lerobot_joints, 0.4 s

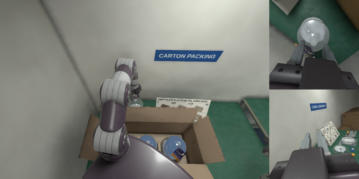R joints 30 49 30 77 -10 -76 4, 639 -472 510, 93 -33 17, -33 -94 1, 21. L joints 25 50 37 61 9 39 -146, 454 351 246, -7 -14 -99, -92 40 1, 50. Torso joints 905. Base. Head 35 52. Camera 5 43 1054, 50 35 -79, 57 -82 0
{"right_j1.pos": 29.6, "right_j2.pos": 49.3, "right_j3.pos": 29.8, "right_j4.pos": 76.9, "right_j5.pos": -10.3, "right_j6.pos": -76.0, "right_j7.pos": 3.9, "right_grip.pos": 22, "left_j1.pos": 25.5, "left_j2.pos": 50.3, "left_j3.pos": 37.5, "left_j4.pos": 61.2, "left_j5.pos": 9.1, "left_j6.pos": 38.5, "left_j7.pos": -146.2, "left_grip.pos": 53, "t1.pos": 905.4, "forward.pos": 0.0, "left.pos": 0.0, "turn_left.pos": 0.0, "pan.pos": 34.9, "tilt.pos": 52.1}

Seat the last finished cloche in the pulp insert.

{"right_j1.pos": 29.6, "right_j2.pos": 49.3, "right_j3.pos": 29.8, "right_j4.pos": 76.9, "right_j5.pos": -10.3, "right_j6.pos": -76.1, "right_j7.pos": 3.9, "right_grip.pos": 22, "left_j1.pos": 25.0, "left_j2.pos": 55.4, "left_j3.pos": 37.9, "left_j4.pos": 58.4, "left_j5.pos": 9.9, "left_j6.pos": 35.5, "left_j7.pos": -146.6, "left_grip.pos": 53, "t1.pos": 905.5, "forward.pos": 0.0, "left.pos": 0.2, "turn_left.pos": 0.0, "pan.pos": 34.8, "tilt.pos": 52.1}
